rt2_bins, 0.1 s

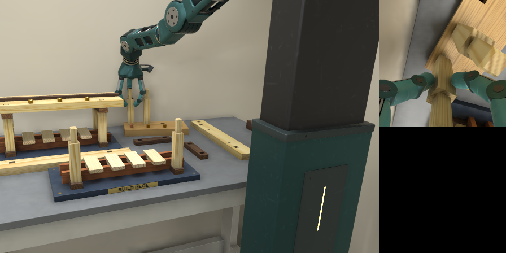R 650 163 113, 1 0 -100, -98 21 -1, 26, tips 0 -20 153, 18 10 153, -20 11 153. Base. Camera -656 543 425, 86 -42 -28, -42 -90 5

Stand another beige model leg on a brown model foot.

0 128 128 128 128 128 128 241 128 130 127 126 127 127 131 127 126 128 128 128
